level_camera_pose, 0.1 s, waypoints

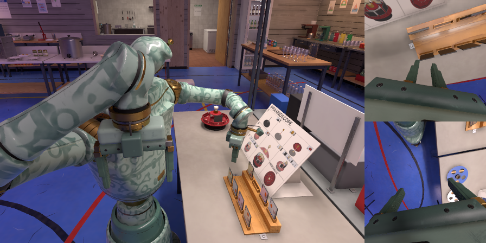R -85 295 353, 2 100 -1, 99 -1 14, 110. L 231 570 819, -1 100 -1, -39 -1 -92, 30. Base. Camera 715, 0 44 90, 100 0 0
R479574338502600499599499514110 L558642455499600499461499408030 B500500500

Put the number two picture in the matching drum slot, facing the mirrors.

R479574338501600499599499514110 L558644435499600499417499445030 B500499500
